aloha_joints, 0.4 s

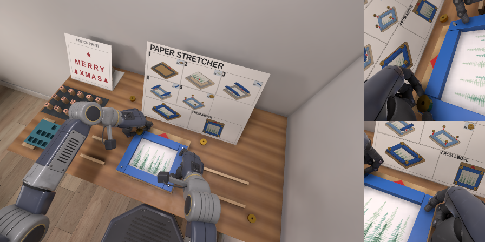R joints -9 -12 -4 100 14 -47 17, 408 -59 846, 1 43 -90, 100 -3 -1, 44, tips 16 7 124, 15 89 124, 6 43 74, -10 40 66, -22 39 59. L joints 1 10 -1 83 28 -67 -50, 482 124 833, 0 0 -100, -71 70 0, 16, tips 17 -26 107, 18 -68 109, 6 -45 69, -10 -42 61, -21 -40 56. Torso joints 686. Base. Camera 261 -104 1470, 45 12 -88, 33 -94 4
[0.020, 0.175, -0.010, 1.440, 0.481, -1.172, -0.878, 0.17, 0.017, -0.026, 0.107, 0.018, -0.068, 0.109, 0.006, -0.045, 0.069, -0.010, -0.042, 0.061, -0.021, -0.040, 0.056, -0.150, -0.212, -0.070, 1.751, 0.246, -0.815, 0.291, 0.46, 0.016, 0.007, 0.124, 0.015, 0.089, 0.124, 0.006, 0.043, 0.074, -0.010, 0.040, 0.066, -0.022, 0.039, 0.059, 0.686, 0.000, 0.000, 0.000]

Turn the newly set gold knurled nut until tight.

[0.020, 0.177, -0.010, 1.439, 0.481, -1.173, -0.877, 0.00, 0.017, -0.034, 0.105, 0.018, -0.058, 0.106, 0.006, -0.045, 0.068, -0.010, -0.042, 0.061, -0.021, -0.040, 0.055, -0.152, -0.214, -0.072, 1.732, 0.244, -0.809, 0.288, 0.53, 0.012, 0.001, 0.124, 0.014, 0.092, 0.125, 0.006, 0.043, 0.075, -0.010, 0.040, 0.066, -0.022, 0.039, 0.060, 0.685, 0.000, 0.000, 0.000]
